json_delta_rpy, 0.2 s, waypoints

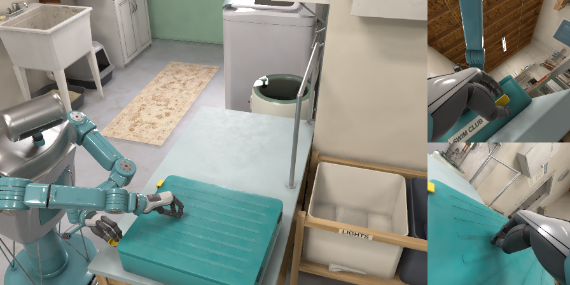R 754 -92 915, 31 25 -92, 70 59 40, 0, tips 11 51 120, 20 46 124, 4 55 126. L 581 -202 851, 84 -27 -47, -45 14 -88, 34, tips 15 -22 124, 21 -71 125, 4 -72 125. Base. Camera 1222 -975 1893, -28 77 -57, 95 31 -4

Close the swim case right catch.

{"right": {"position": {"x": 0.2, "y": -1.4, "z": -17.2}, "rotation": {"roll": -0.9, "pitch": 1.1, "yaw": 0.3}, "thumb": {"thumb_x": 6.3, "thumb_y": 23.3, "thumb_z": -13.6}, "index": {"index_x": -0.6, "index_y": -18.8, "index_z": -10.9}, "middle": {"middle_x": 0.9, "middle_y": -13.0, "middle_z": -6.4}}, "left": {"position": {"x": 2.6, "y": 0.0, "z": 5.1}, "rotation": {"roll": 0.0, "pitch": 0.1, "yaw": 0.0}, "thumb": {"thumb_x": 0.0, "thumb_y": -0.1, "thumb_z": 1.0}, "index": {"index_x": 0.0, "index_y": 0.1, "index_z": 0.0}, "middle": {"middle_x": 0.0, "middle_y": 0.1, "middle_z": 0.0}}, "base": {"forward": 0.1, "left": -0.1, "turn_left": 0.0}}
